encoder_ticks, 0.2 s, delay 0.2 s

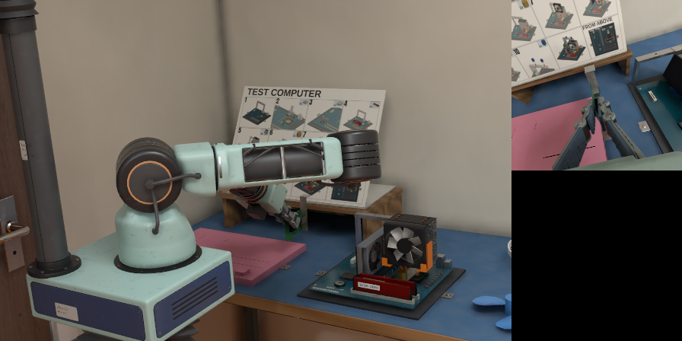R joints 47 92 74 126 28 -75 94, 601 95 92, 76 1 -65, 0 -100 -2, 7. Torso joints 394. Base. Camera -940 -894 726, 79 55 -27, 55 -83 -8
2581,3092,2890,3483,2369,1199,3114,7,394,0,0,2048

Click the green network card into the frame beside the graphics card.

2735,3058,2859,3486,2361,1337,3046,0,394,0,0,2048
